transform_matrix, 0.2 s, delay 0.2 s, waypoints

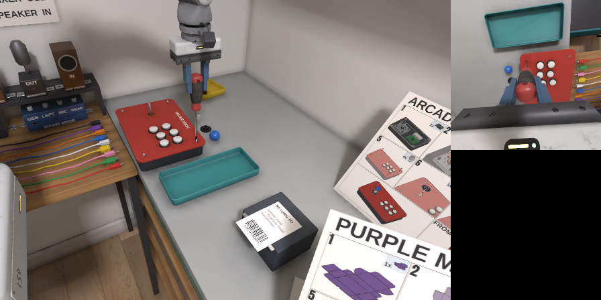R 583 251 224, 1 0 -100, -100 2 -1, 31. Base. Camera 319 -346 554, 40 66 -63, 88 -48 6
matrix: -0.019 -1.000 0.008 0.583 -1.000 0.019 0.005 0.251 -0.005 -0.008 -1.000 0.224; gripper: 0.031
base: 0.000 0.000 0.000

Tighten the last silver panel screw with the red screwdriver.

matrix: -0.818 -0.575 0.006 0.583 -0.575 0.818 0.003 0.250 -0.007 -0.002 -1.000 0.222; gripper: 0.022
